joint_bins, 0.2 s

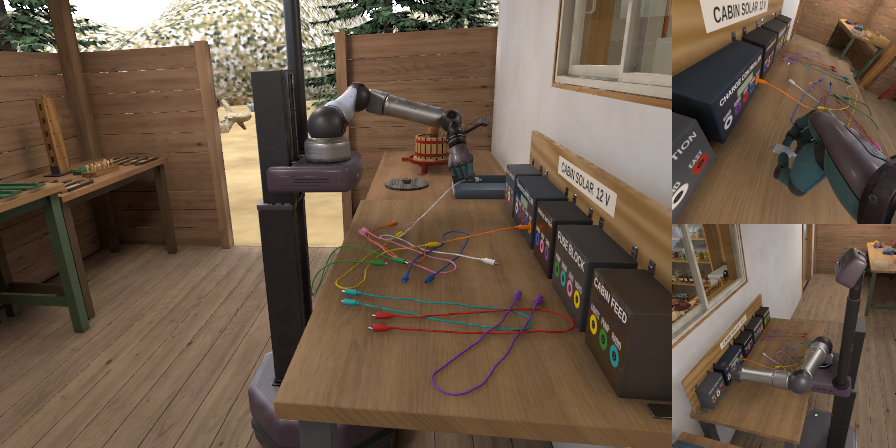R joints -81 80 -76 95 40 60 108, 518 144 922, 34 -5 -94, -13 -99 0, 2, tips 17 34 106, 18 57 108, 7 45 62, -10 43 56, -22 42 51. Torso joints 725. Base. Camera 322 -1428 1309, -16 93 -32, 99 15 -5

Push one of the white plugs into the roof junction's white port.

129 139 135 105 128 131 140 0 128 128 128 128 128 128 128 128 128 128 128 128 128 128 128 128 128 128 128
